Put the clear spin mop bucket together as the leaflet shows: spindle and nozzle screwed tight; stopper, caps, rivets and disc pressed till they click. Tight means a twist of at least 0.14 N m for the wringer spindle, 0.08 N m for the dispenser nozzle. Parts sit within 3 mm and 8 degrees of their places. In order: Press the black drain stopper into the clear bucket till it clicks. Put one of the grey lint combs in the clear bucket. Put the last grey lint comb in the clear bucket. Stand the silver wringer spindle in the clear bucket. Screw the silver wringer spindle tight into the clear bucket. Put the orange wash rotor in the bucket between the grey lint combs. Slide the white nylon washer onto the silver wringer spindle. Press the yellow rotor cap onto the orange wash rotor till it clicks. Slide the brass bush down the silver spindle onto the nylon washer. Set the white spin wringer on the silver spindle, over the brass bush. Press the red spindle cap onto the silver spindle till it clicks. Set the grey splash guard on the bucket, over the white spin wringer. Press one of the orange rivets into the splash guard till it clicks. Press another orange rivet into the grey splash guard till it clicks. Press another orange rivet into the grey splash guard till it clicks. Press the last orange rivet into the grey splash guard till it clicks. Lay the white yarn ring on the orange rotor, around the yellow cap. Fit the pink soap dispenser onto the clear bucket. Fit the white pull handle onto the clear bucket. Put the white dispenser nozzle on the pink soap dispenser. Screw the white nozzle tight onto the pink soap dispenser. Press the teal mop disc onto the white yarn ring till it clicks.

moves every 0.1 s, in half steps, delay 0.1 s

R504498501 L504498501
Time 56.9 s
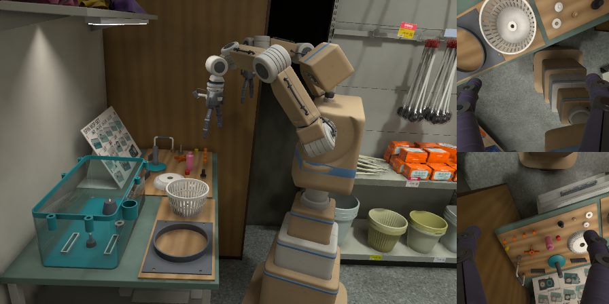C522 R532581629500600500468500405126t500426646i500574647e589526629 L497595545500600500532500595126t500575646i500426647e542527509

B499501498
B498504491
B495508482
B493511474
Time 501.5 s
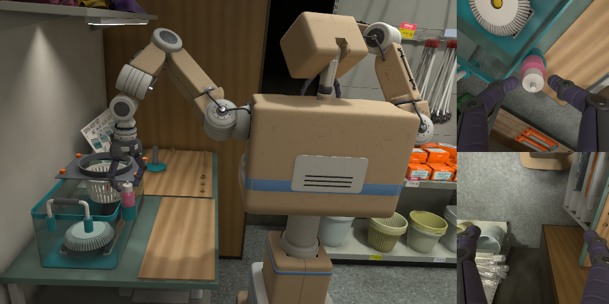C522 R599561570500600500400500494126t500426646i500574647e624504516 L440616463500600500570500572036t500527645i500474646e458522508

L501498498500436500500
L501498498500410500500
L501496498500404500500t500500501
L503494497500402500500
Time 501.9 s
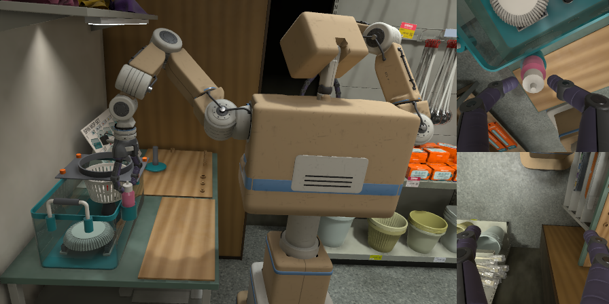C522 R599561570500600500400500494126t500426646i500574647e624504516 L440616463500600500529500596036t500526645i500474646e458522508

L503492497500400500500
L501494498500402500500
L501496498500400500500
L501498498499400502500
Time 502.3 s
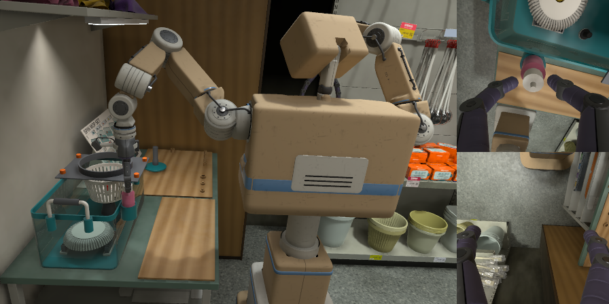C522 R599561570500600500400500494126t500426646i500574647e624504516 L440616463501600500458500591036t500526646i500474646e459522508

L503498497499400502500
L504496498500400500500e505492497
L504496498500402500500
L503498497500402500500
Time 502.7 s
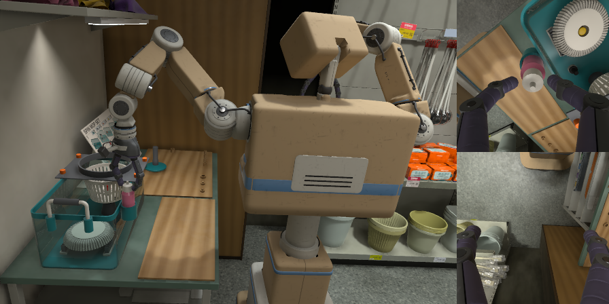C522 R599561570500600500400500494126t500426646i500574647e624504516 L440616463500600500408500539036t500526646i500474646e459521507

L501498498500400500500
L501498498500400500500
L501496498500400500500
L503496497500428500500
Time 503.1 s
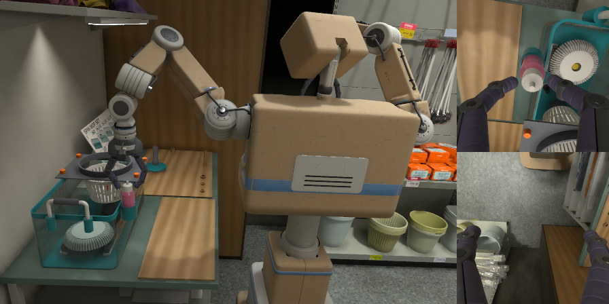C522 R599561570500600500400500494126t500426646i500574647e624504516 L440616463500600500403500476036t500526646i500474646e460520507

L503496497500466500500
hold
hold
hold
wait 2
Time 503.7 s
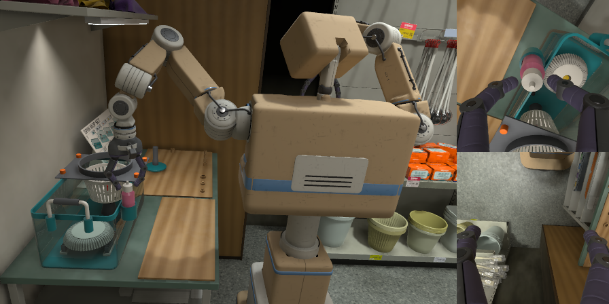C522 R599561570500600500400500494126t500426646i500574647e624504516 L440616463500600500416501446036t500526646i500474646e460520507

L504498498
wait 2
Lt500498500i500501500
Lt500494500i500504500
hold
Lt500494500i500504500
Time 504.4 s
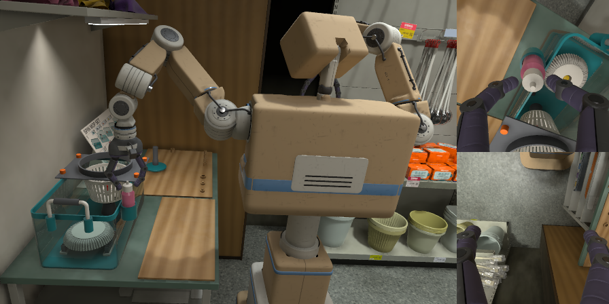C522 R599561570500600500400500494126t500426646i500574647e624504516 L440616463500600500416501446033t500524646i500475646e460520507

Lt500494500i500504500
Lt500494500i500504501
L503500497t500494498i500508498
L504506498t500484492i500525489
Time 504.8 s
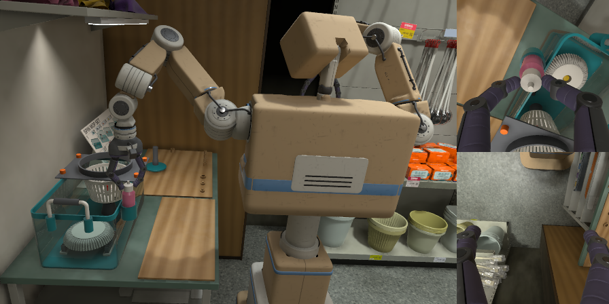C522 R599561570500600500400500494126t500426646i500574647e624504516 L440616463500600500416500446024t500518647i500478647e460520507

L504508498t500474486i500539479
L504508498t500472485i500540477
L503508497i500539478
L503508500
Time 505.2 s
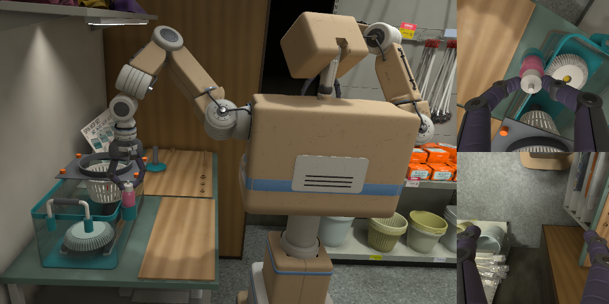C522 R599561570500600500400500494126t500426646i500574647e624504516 L440616463500600500416500446020t500517645i500480645e459521507

L503508500i500538479
hold
L504510498
L504510498500528500500
L504508498500574500500
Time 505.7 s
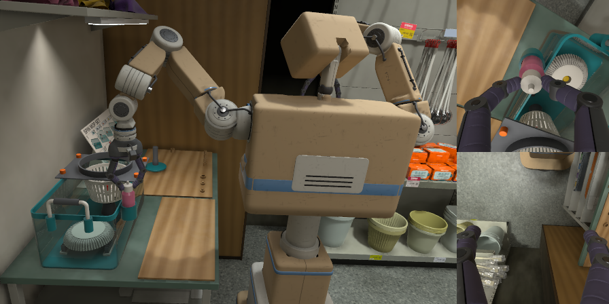C522 R599561570500600500400500494126t500426646i500574647e624504516 L440617462500600500416500446020t500517645i500480645e459521507

L503508500500604500500
L504508498500616500500
L504508498501616498500
L504510498501616498500
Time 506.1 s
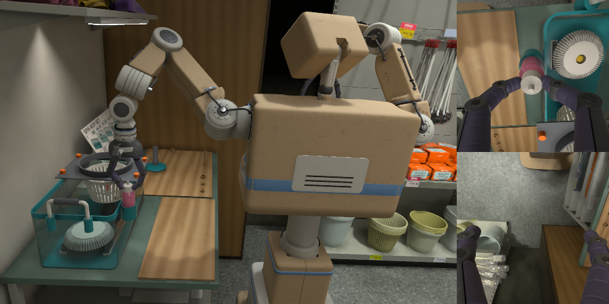C522 R599561570500600500400500494126t500426646i500574647e624504516 L440617462500600500400500508020t500516645i500480645e458522507

L503508497502616501500
L503506497502614501500
L504508495500594500500
L504508495500564500500
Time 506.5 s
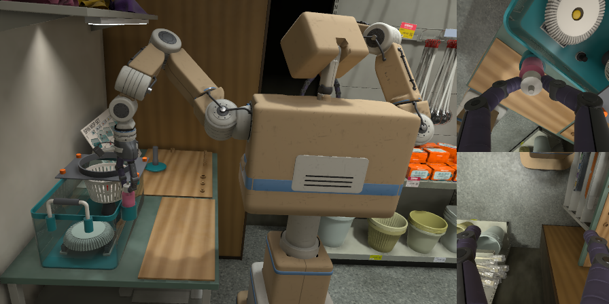C522 R599561570500600500400500494126t500426646i500574647e624504516 L440617463500600500432500573020t500517645i500481645e458523507

L503510497500548500500
L503510497500540500500
L503508497500540500500
L504508495501538498500
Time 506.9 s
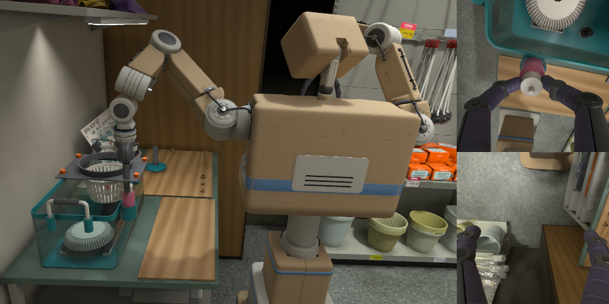C522 R599561570500600500400500494126t500426646i500574647e624504516 L440618463500600500475500597019t500517645i500481644e457523508

L504508495501538498500
L504508495500538500500
L504506495500538500500
L505506494500540500500
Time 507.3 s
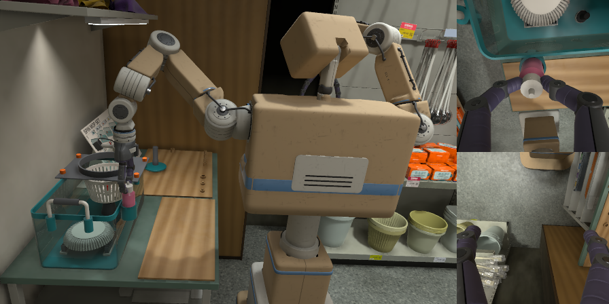C522 R599561570500600500400500494126t500426646i500574647e624504516 L440618463500600500502500600018t500516645i500481644e457524508

L504508493500540500500
L504508493500538500500
L504508493500532500500
L504508493498522499500
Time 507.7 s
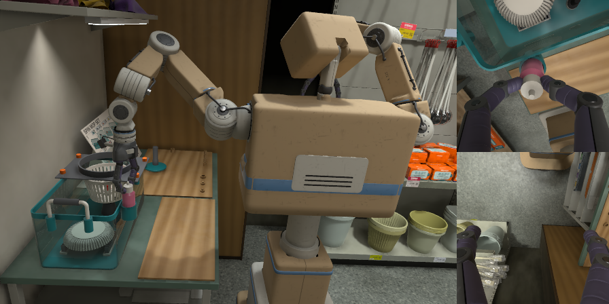C522 R599561570500600500400500494126t500426646i500574647e624504516 L440618463500600501527499596018t500516645i500482644e456524507

L504508493498516499500
L504508493499514502500
L504508493499514502500
L504508493498514499500
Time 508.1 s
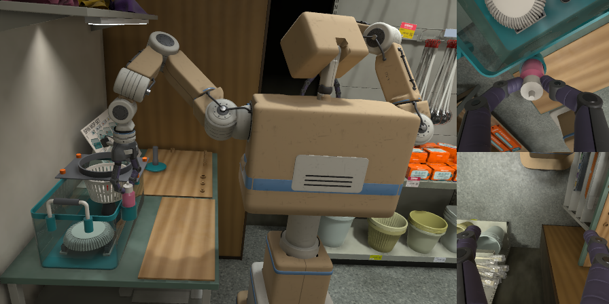C522 R599561570500600500400500494126t500426646i500574647e624504516 L439619463500600501542499591018t500516645i500482644e456525507

L504508493498512499500
L504508493500510500500
L505508491500510500500
L505508491500510500500
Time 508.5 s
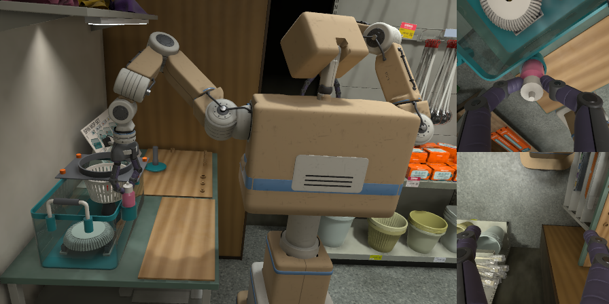C522 R599561570500600500400500494126t500426646i500574647e624504516 L439619463500600501550499587018t500516645i500482644e456525507

L504508493497510500500
L504510493497510500500
L504510493498508499500
hold
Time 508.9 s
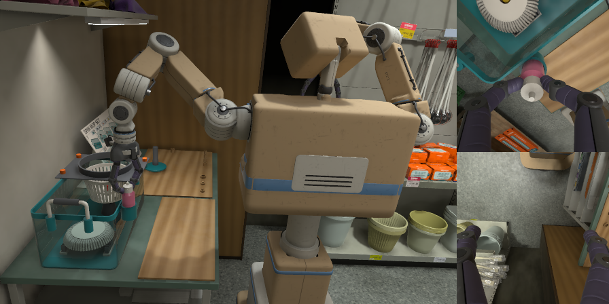C522 R599561570500600500400500494126t500426646i500574647e624504516 L439619463500600500556500583017t500516645i500482644e456525508

L505508491
hold
L503498497500500500500
hold
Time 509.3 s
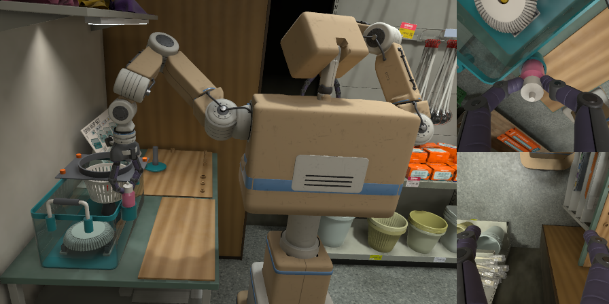C522 R599561570500600500400500494126t500426646i500574647e624504515 L439619463500600501557499582017t500516645i500482644e456525508

L504498493
L505498491
hold
hold
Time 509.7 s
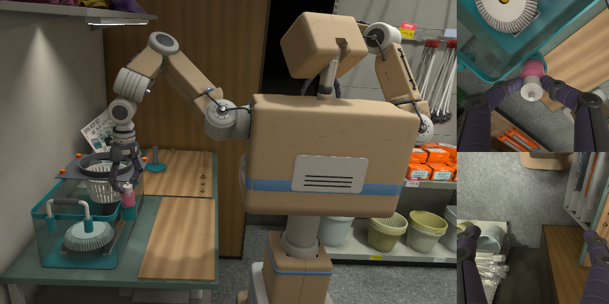C522 R599561570500600500400500493126t500426646i500574647e624504516 L439619463500600501557499582017t500516645i500482644e456525507

hold
L503498497500500500500
hold
L503498497
hold
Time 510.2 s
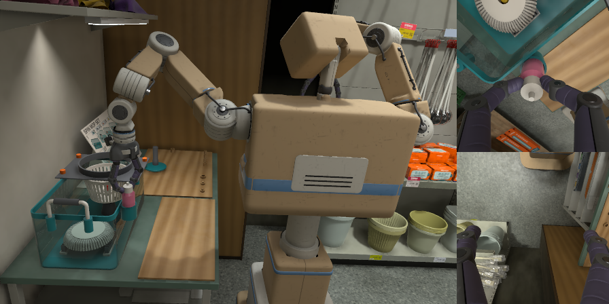C522 R599561570500600500400500493126t500426646i500574647e624504516 L439618463501600501557499582017t500516645i500482644e456525507

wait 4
Lt500476488i500534483
Lt500489495i500516494
L501498498t500501500i500500501
Lt500503500i500498500
Lt500504500i500496500
hold
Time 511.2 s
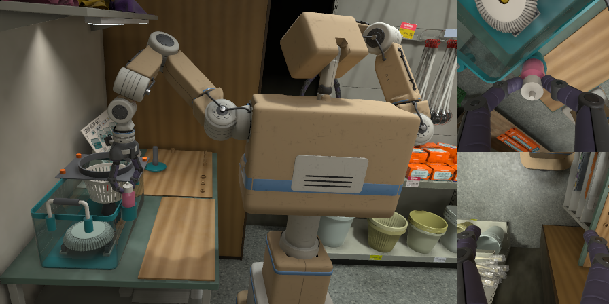C522 R599561570500600500400500494126t500426646i500574647e624504516 L439618463501600501557499582022t500519645i500480645e456525508

Lt500502500i500497500
L504496498i500501500
Li500501500
L504490495
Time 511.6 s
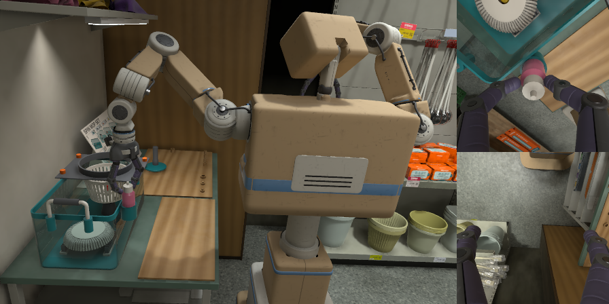C522 R599561570500600500400500493126t500426646i500574647e624504516 L439619463501600501557499582028t500522645i500477645e456525508

L504484493499500502500
L502484494496468502500
L503492497497424500500
L504496498500398500500
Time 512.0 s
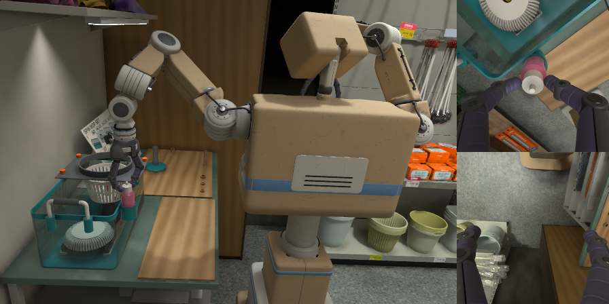C522 R599561570500600500400500494126t500426646i500574647e624504516 L440616462500600499549501587027t500522645i500478645e458524509

L503498497502390501500
L503498497500418503500
L503498497500464500500
L503496500500492500500
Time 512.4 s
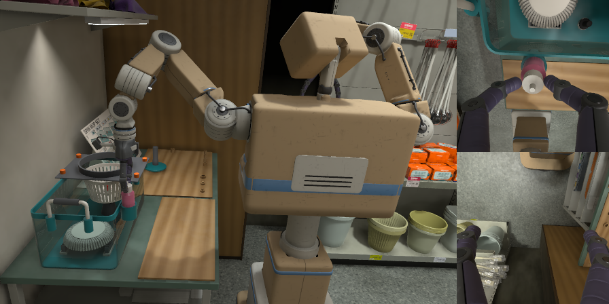C522 R599561570500600500400500494126t500426646i500574647e624504516 L440616462500600499483501598027t500522645i500478645e458524508

hold
hold
L503498497t500500501i500498502
L505498497t500497501i500501502
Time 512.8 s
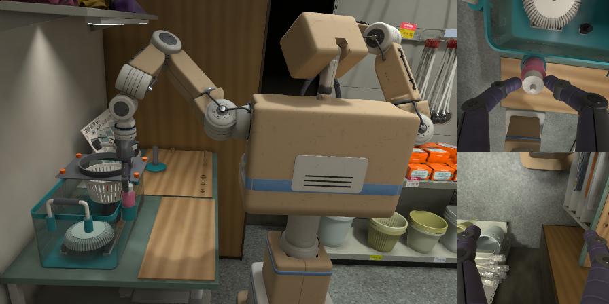C522 R599561570500600500400500494126t500426646i500574647e624504516 L440616462500600499479501598027t500522645i500478645e458524509

hold
L505496497t500495500i500504500
Lt500499500i500505500
L504500498t500491497i500513496
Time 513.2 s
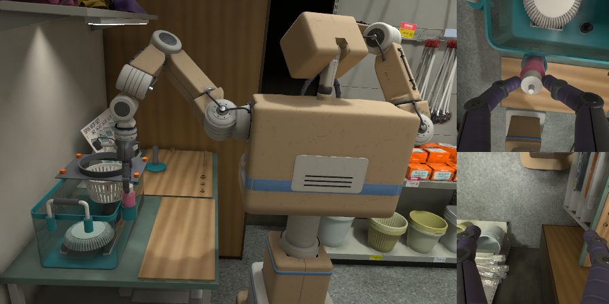C522 R599561570500600500400500494126t500426646i500574647e624504516 L440616462500600499479501598024t500519646i500479647e458524509

L504506498t500478490i500532485
L503510497t500467481i500545471
L501510498t500466480i500545470
L503508497500510500500i500546470
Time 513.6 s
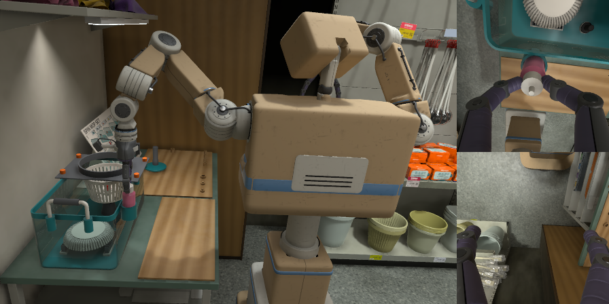C522 R599561570500600500400500494126t500426646i500574647e624504516 L440617462500600499479501598019t500517645i500481645e457524509

L503506497500526500500
L503506497500536500500
L503508497500538500500
L505508497501532498500
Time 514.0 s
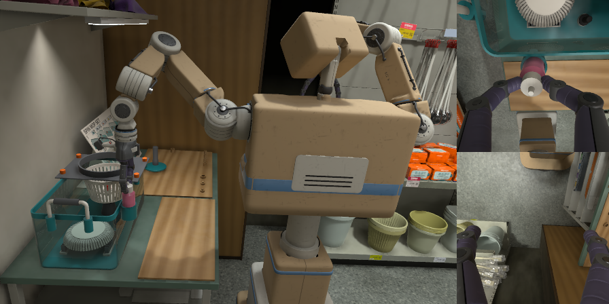C522 R599561570500600500400500494126t500426646i500574647e624504516 L440618462499600499498501600019t500516645i500481645e457524509

L505508497501522498500
L505506497500516500500
L507506495500512500500
L507508495500512500500
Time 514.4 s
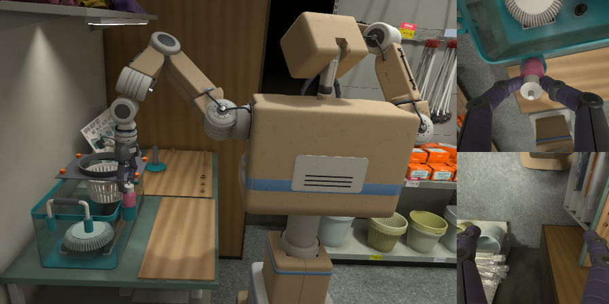C522 R599561570500600500400500494126t500426646i500574647e624504516 L440618463499600499513501599017t500515644i500482645e457525509

L505508494500514500500
L505508494498514499500t500470483
L503498497500500500500
hold
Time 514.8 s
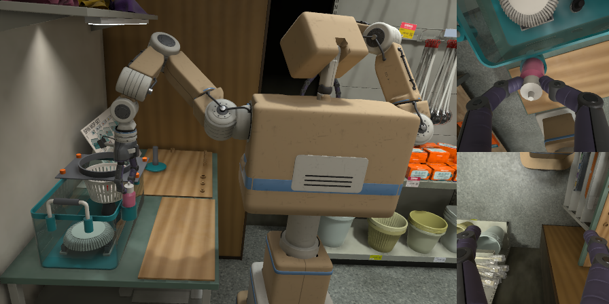C522 R599561570500600500400500494126t500426646i500574647e624504516 L440618463499600499521501598017t500515644i500482645e457525509

hold
hold
hold
L503496497
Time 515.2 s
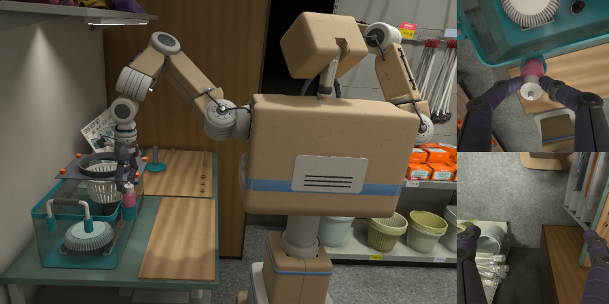C522 R599561570500600500400500493126t500426646i500574647e624504516 L440618463499600500518501598016t500515644i500482645e457525509

hold
L503498497
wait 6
Lt500479490i500532483
Lt500495498i500509497
Lt500501500i500499500
Lt500503500i500497500
Lt500505500i500495500
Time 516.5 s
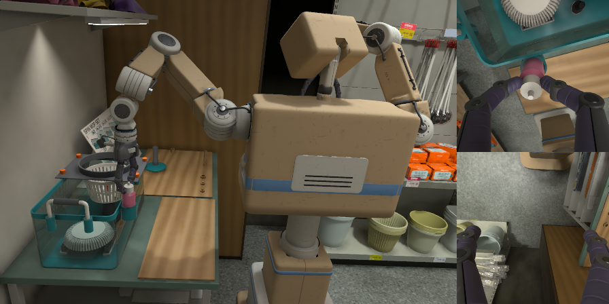C522 R599561570500600500400500494126t500426646i500574647e624504516 L440618463499600500518501598020t500516644i500480646e457525509

Lt500508501i500495500
Lt500508502
hold
L503488500t500502501
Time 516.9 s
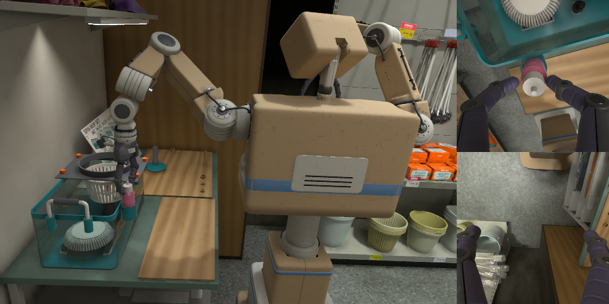C522 R599561570500600500400500493126t500426646i500574647e624504516 L440618463499600499519501598034t500525645i500475646e457525509

L504466498
L505448504502502501500
L502448523500508503500
L499460546500516503500
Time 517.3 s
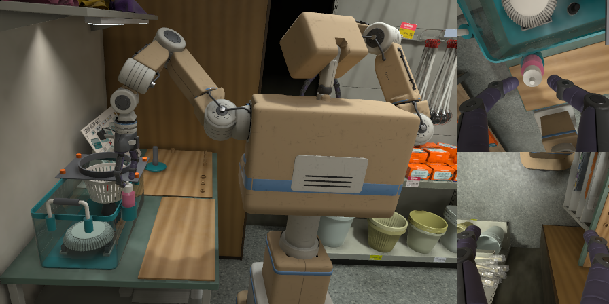C522 R599561570500600500400500494126t500426646i500574647e624504516 L440612463498600500519501598036t500526646i500474646e460522510

L494478570502522504500
L492492582503526505500
L494496586504528508500
L495496579505526507500
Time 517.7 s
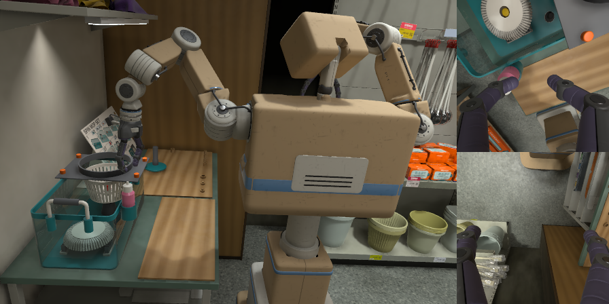C522 R599561570500600500400500493126t500426646i500574647e624504516 L438607479495600501536501593036t500526646i500474646e471521519

L497498567506522505500
L498498547505516504500e530494511
L500498526e522490502
L502496507502504501500
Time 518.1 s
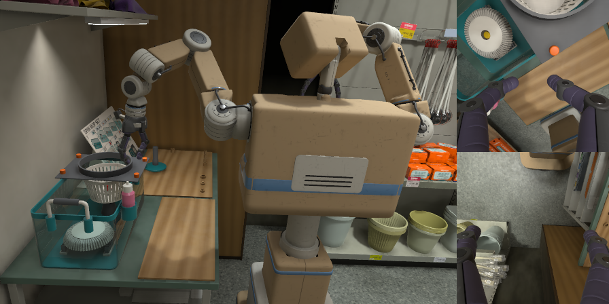C522 R599561570500600500400500494126t500426646i500574647e624504516 L437607492492600504549500587036t500526646i500474646e479521524

hold
hold
B501500500
B506500500
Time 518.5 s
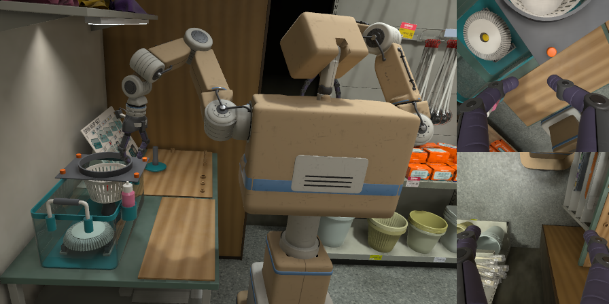C522 R599561570500600500400500494126t500426646i500574647e624504516 L437607493491600505550500587036t500526646i500474646e481520524

B514500499
B523500498
B531499497
B537499497
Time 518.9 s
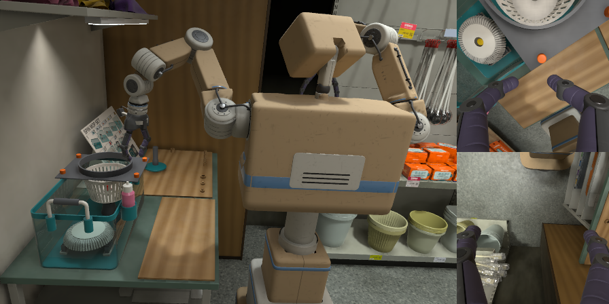C522 R599561574500600500400500494126t500426646i500574647e623505521 L436607498491599505550500587036t500526646i500474646e481521530

B541499497
B542500497
B540500497
B537499497
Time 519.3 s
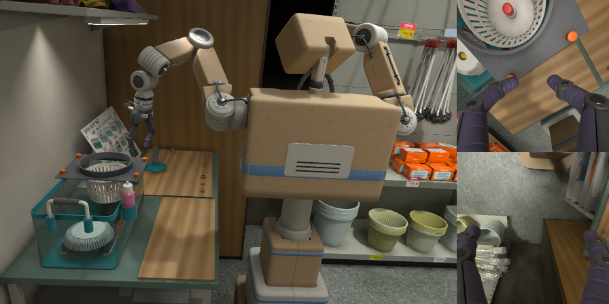C522 R599561594500600500400500495126t500426646i500574647e623504537 L436607519491600505551501586036t500526646i500474646e480521547

B532499498
B524500498
B515500499
hold
